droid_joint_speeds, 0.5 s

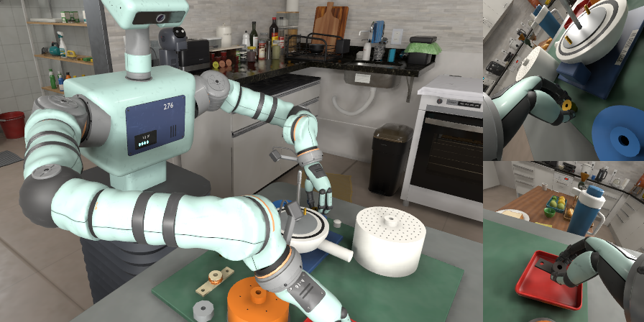R joints 81 47 -64 62 -118 60 -141, 703 -169 79, 0 47 -88, 97 -19 -11, 18, tips 13 23 104, 20 52 106, 5 53 105. L joints 53 57 -42 118 75 -90 71, 502 161 34, 0 0 -100, -94 34 0, 13, tips 12 -25 104, 20 -52 105, 5 -50 105. Torso joints 239. Base. Camera 848 -534 491, -59 70 -40, 76 65 0

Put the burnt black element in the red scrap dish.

[-0.14, -0.07, -0.01, -0.05, -0.03, -0.18, 0.06, 0.97, 0.000, 0.000, 0.000, 0.000, 0.000, 0.000, 0.000, 0.000, 0.000, 0.00, 0.00, 0.00, 0.00, 0.00, 0.00, 0.00, 0.99, 0.000, 0.000, 0.000, 0.000, 0.000, 0.000, 0.000, 0.000, 0.000, 0.000, 0.000, 0.000, 0.000]
